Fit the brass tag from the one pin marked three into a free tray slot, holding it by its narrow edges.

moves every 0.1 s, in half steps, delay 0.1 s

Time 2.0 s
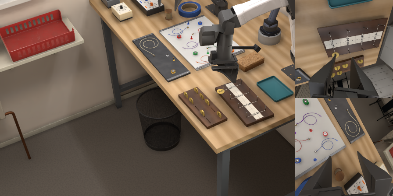C542 R497812741471585457407463490075 L557818615494596474492474404044

L480506511477580473500
L482508512477580471500
L485510511476578469500
L485512509474578468500
L484512508474578468500
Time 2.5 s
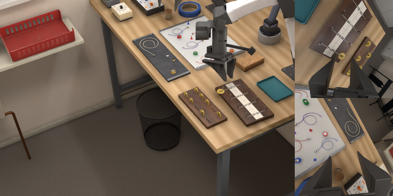C542 R497812741471585457407463490075 L553820618494591458427467440044

L483512510474576468500
L485512511473574467500
L485512511471576464500
L487512512471570466500
L487510510474562470500
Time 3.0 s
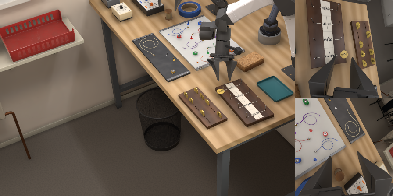C542 R497812741471585457407463490075 L549823620487582444401486503044

L490508509478550476500
L492504508483538482500
L496502505489522489500
L498498504495510496500
hold
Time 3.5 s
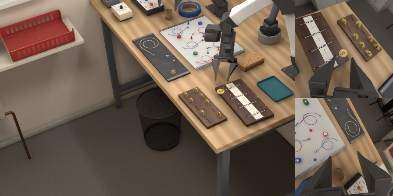C542 R497812741471585457407463490075 L547824622482576438405502531044

L500498500
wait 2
L500510485496502498500
L497520471493500495500
L497528471493500495500
L498528480
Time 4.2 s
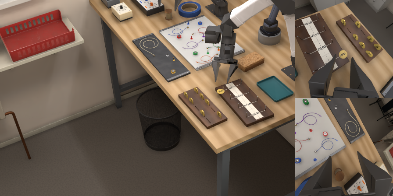C542 R497812741471585457407463490075 L547827618483575436405505531044

L500526485
L499522487
L499516491
hold
hold
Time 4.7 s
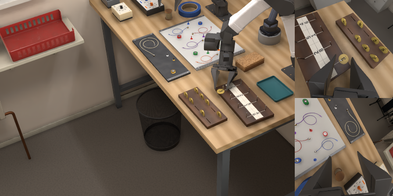C542 R497812741471585457407463490075 L546831616483575436405505531044

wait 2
L502506494
L505510493
L504514495
L502514496
L502510496
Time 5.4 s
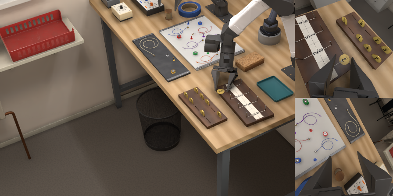C542 R497812741471585457407463490075 L546833615483575436405505531044

hold
L501510498500500500481
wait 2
L505510498
hold
L505510498502500496495
hold
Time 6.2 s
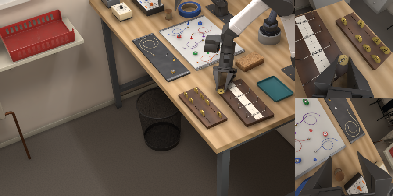C542 R497812741471585457407463490075 L546833615482574435405504531029

hold
L504510500502498496515
hold
L503510497
hold
L505510498502500496500
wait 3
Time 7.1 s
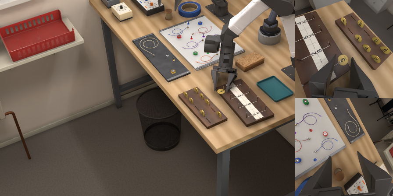C542 R497812741471585457407463490075 L546833615482574435405504531044

L503498499
L501486503
L503476514503500499500
L502474520504500502500
L500486515
L498500499
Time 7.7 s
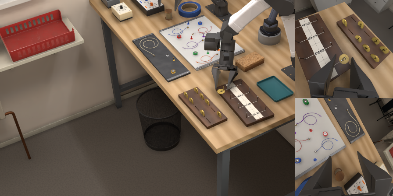C542 R497812741471585457407463490075 L547829617483575435405506531044

L498508490
L498512490502502501500
hold
hold
hold
